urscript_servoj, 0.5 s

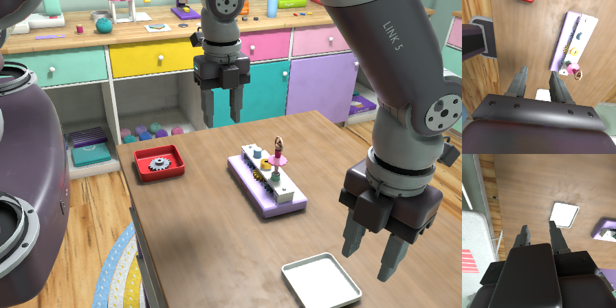R joints 9 31 28 81 0 40 150, 487 -262 210, -1 1 -100, -35 94 1, 42. L joints -8 22 27 98 1 32 -83, 435 129 227, 1 -1 -100, 100 0 1, 45. Torso joints 790. Base. Camera 177 -524 594, 33 77 -54, 93 -38 3
servoj([0.1600, 0.5490, 0.4886, 1.4099, 0.0034, 0.7049, 2.6263]) # right
rq_move(142) # right
servoj([-0.1403, 0.3871, 0.4749, 1.7072, 0.0193, 0.5587, -1.4492]) # left
rq_move(132) # left
set_torso([0.790])
set_base([0.000, 0.000, 0.0000])

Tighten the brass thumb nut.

servoj([0.1598, 0.5493, 0.4888, 1.4096, 0.0026, 0.7034, 2.6270]) # right
servoj([-0.1405, 0.2916, 0.5056, 1.8183, 0.0214, 0.5247, -1.4513]) # left
set_base([0.000, 0.000, -0.0003])
